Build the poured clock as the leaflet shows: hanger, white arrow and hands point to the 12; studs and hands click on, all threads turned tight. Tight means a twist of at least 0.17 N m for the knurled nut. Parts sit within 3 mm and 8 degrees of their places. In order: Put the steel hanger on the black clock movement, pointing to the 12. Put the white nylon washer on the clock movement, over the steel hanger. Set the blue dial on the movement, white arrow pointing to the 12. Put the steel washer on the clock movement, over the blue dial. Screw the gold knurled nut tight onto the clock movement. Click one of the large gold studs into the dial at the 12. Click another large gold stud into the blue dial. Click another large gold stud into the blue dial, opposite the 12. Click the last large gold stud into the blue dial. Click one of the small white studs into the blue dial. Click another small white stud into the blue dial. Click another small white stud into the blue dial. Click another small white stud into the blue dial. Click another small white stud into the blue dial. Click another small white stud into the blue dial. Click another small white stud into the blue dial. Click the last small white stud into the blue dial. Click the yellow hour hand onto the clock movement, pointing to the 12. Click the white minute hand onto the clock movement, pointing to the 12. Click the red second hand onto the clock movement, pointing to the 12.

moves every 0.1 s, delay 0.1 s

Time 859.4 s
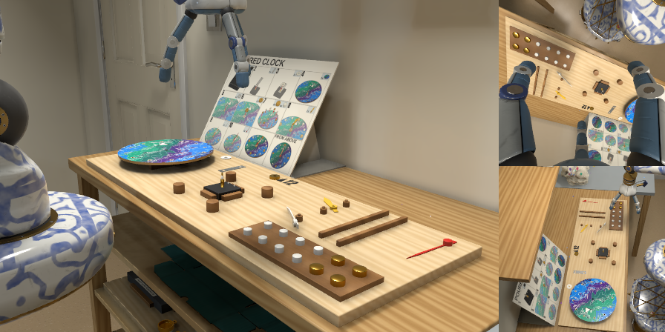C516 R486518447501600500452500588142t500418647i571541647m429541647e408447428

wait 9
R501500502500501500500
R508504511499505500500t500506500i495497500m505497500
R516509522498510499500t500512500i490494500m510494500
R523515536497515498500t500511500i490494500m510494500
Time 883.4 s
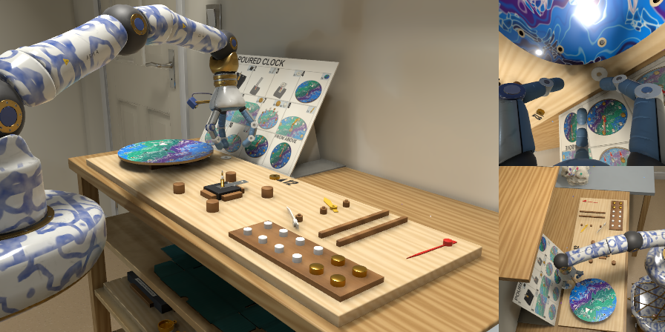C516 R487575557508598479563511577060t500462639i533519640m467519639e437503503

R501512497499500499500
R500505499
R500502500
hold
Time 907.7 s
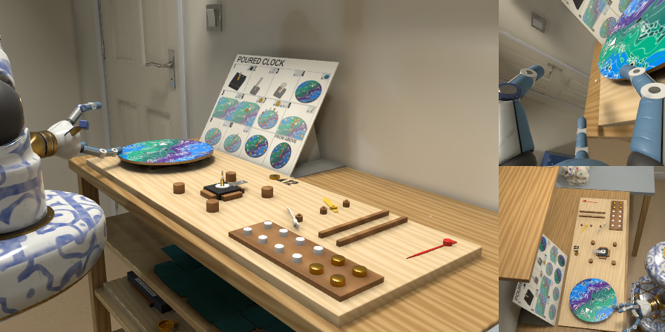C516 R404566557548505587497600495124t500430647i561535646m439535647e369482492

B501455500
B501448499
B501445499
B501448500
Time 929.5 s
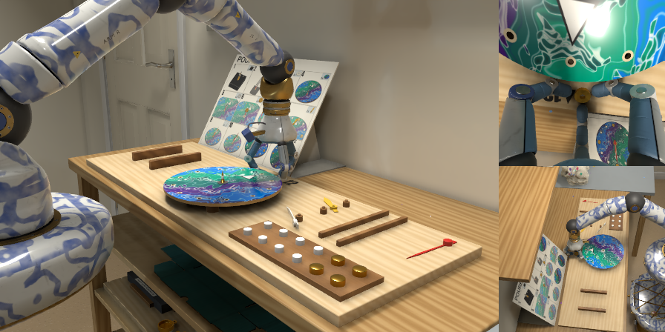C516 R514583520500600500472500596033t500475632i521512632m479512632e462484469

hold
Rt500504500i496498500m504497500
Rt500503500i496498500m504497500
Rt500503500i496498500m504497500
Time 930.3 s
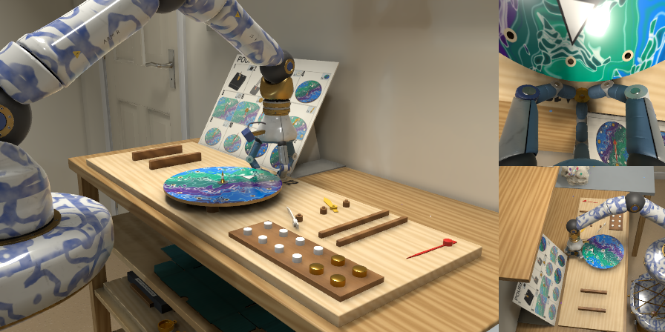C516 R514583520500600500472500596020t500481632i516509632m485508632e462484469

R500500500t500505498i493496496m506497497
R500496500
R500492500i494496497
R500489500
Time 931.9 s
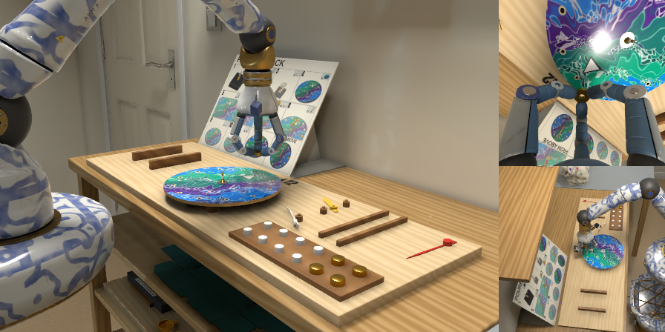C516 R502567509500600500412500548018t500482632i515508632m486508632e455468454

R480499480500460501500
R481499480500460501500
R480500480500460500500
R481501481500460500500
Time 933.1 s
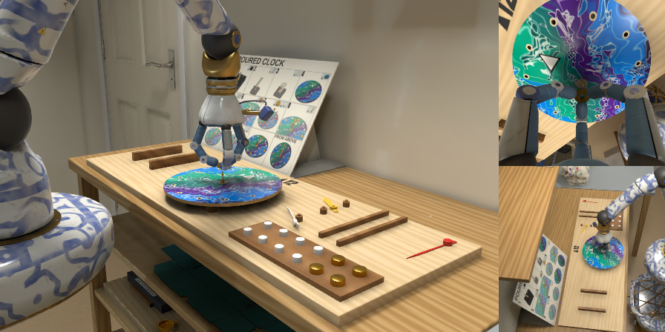C516 R485569493500600500429500429018t500482632i515508632m486508632e449459438

R500507500
R500514500
R500518500
R500514500
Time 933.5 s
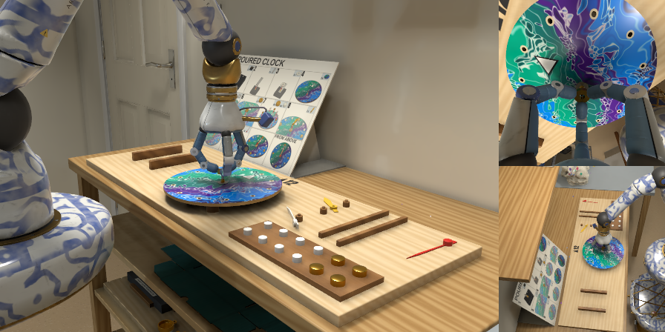C516 R485573493499600500429500430018t500482632i515508632m486508632e451460439

R500507500
hold
hold
Rm505496497
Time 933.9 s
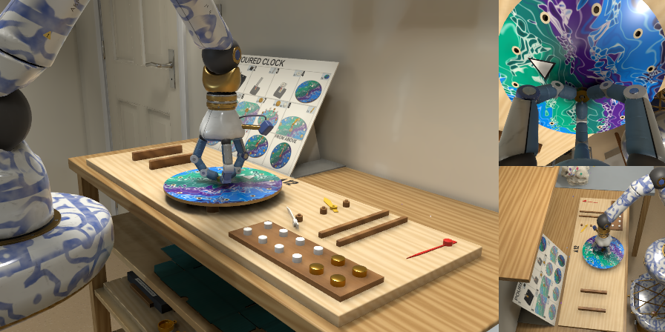C516 R485576493500600500429500430018t500483632i515508632m486508632e453462440

hold
R500501500500504500500t500505497i493496496m506496496
R500500500500524500500i493495496
R501500500499546500500
R501500500499557500500
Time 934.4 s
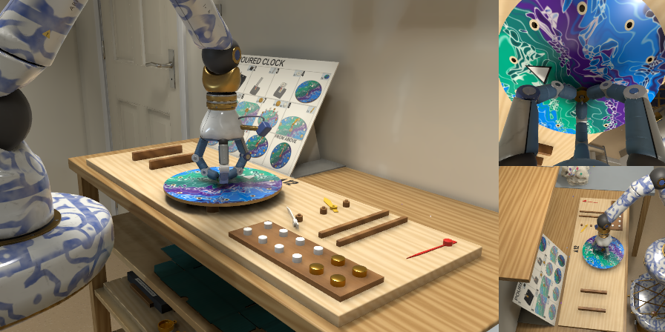C516 R485576493500600500415500448018t500483632i515508632m486508632e452461441

R500500500499560499500
R500500499499560499500i493495495m507495495
R500500499499559500500
R500500499500559500500
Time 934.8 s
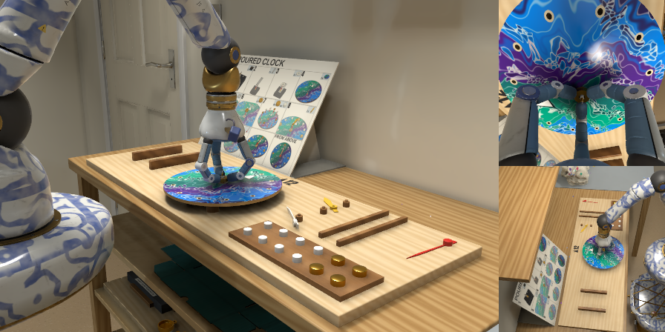C516 R485576493500600500405500532018t500482632i515508632m486507632e447460446

R500500499500560500500
R500500499499560500500
R500500500499559500500
R500500500499559499500
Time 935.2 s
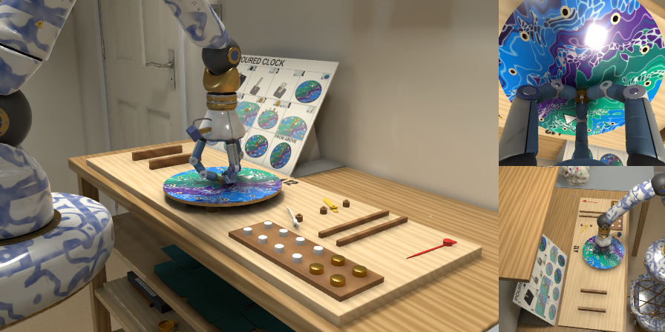C516 R485576493500600500464500593018t500482632i515508632m486508631e444459450

R500500500499559499500
R500500500499560500500
R500500500500560500500
R500500500500559499500
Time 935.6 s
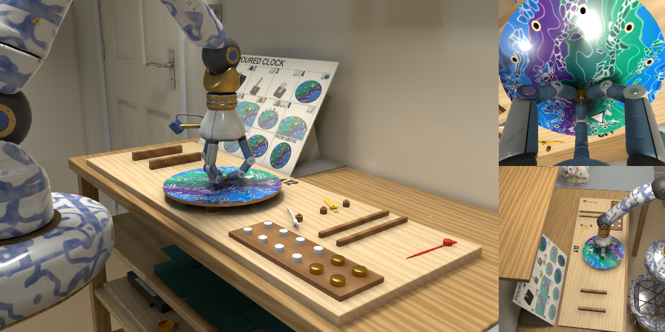C516 R485576493500600500548500588018t500482632i515508632m486507631e440459455

R500500500499559499500
R500500500499559500500
R500500500500559500500
R500500500500559499500
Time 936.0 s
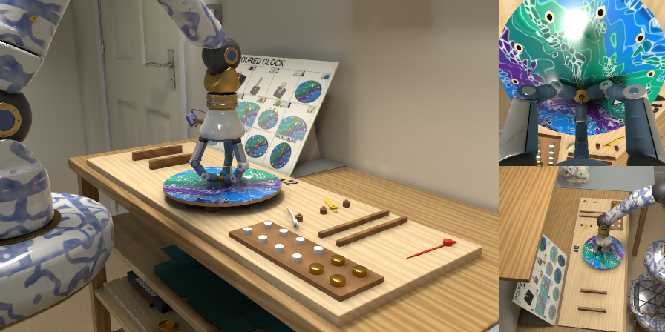C516 R485576493500600500598500520018t500482632i515508632m486507631e437459459

R500500500499560499500
R500500501499560499500
R501500501500559499500
R501500501500559499500
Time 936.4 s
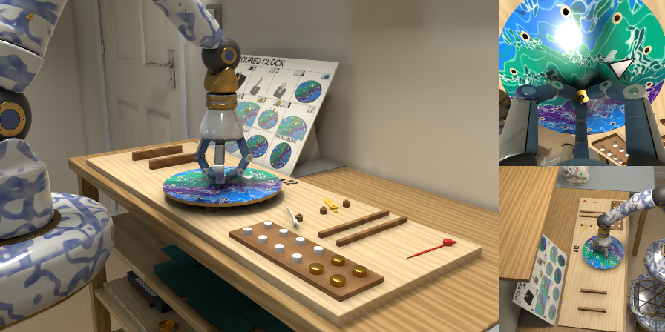C516 R485576493500600500578500438018t500482632i515508632m486507632e433459464

R501500501500559499500
R501500501499559499500
R501500500499559500500
R501500500500560500500
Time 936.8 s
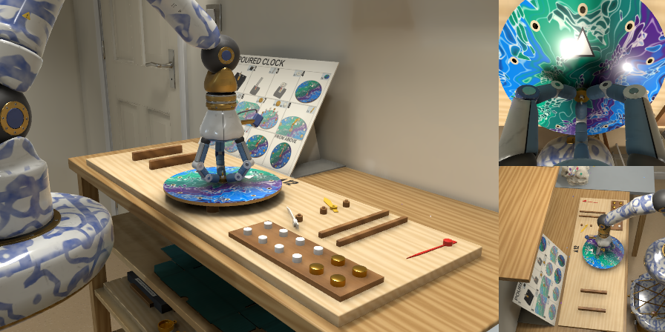C516 R485576493500600500503500400018t500482632i515508631m485507632e429461468

R501500500500560499500
R501500500499559499500
R502500500499558499500
R502500500500554500500e484514524
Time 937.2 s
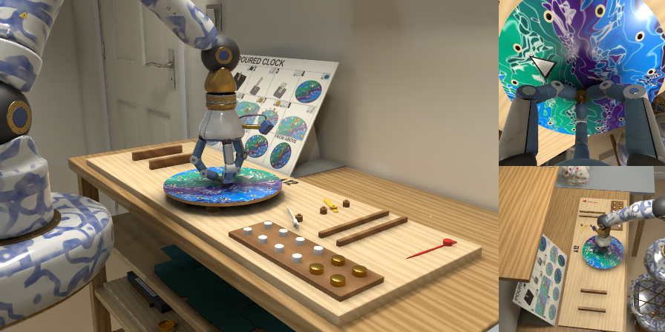C516 R485576493500600500426500433018t500482632i515508631m486507632e425463474

R501500499500549500500e477524535
R501500500499538499500e473532541
R502499500499520499500e482523527
hold
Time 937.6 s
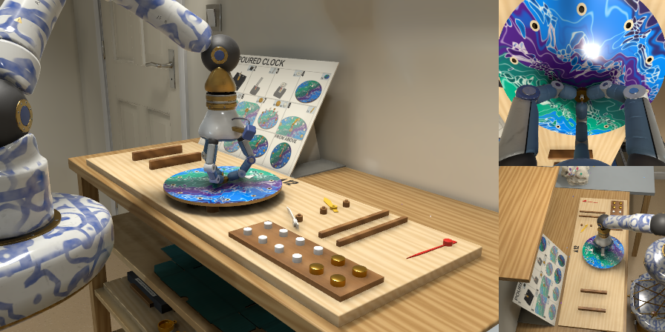C516 R485576493500600500400500490018t500483632i515508632m486508632e416471487

hold
R501501499500499500500
hold
hold
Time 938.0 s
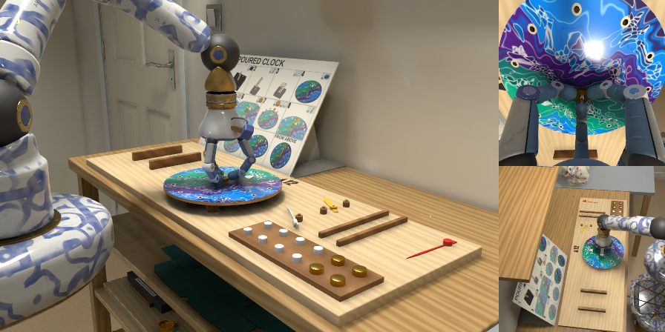C516 R485576493500600500400500492018t500483632i515508632m486508632e414474490

Ri493496496m506495496
R501500499t500502498i497498498m503498498e499503503
R501499499500496500500t500499500i500499500m501500500e497506506
R501499499500476500500i501500500m499500500e500501501
R500500499500453501500t500497501i502501500m498501500
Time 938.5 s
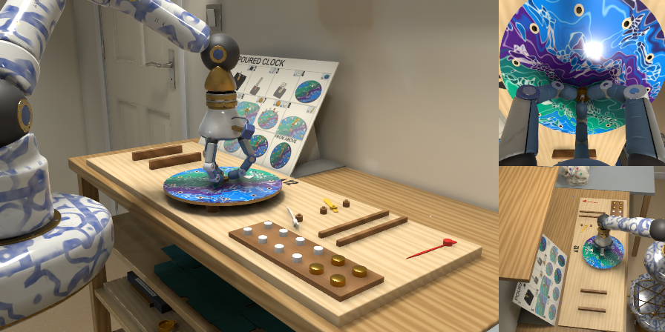C516 R485576493500600500401500486019t500483631i516509632m485508632e414475491

R500500499500442501500t500497500
R500500499500440500500t500496500i503502500m497503500e514482479
R500500500500440500500i502501500
R500500500500441500500i502501500
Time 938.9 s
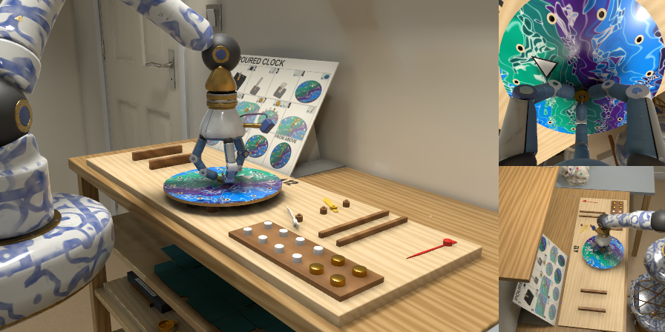C516 R485576493500600500443500418025t500479632i518510632m482509632e418469485

R500500500500441500500t500499501
R500500499500441501500
R500500499500441501500i501501501m499501501
R500500500501440501500
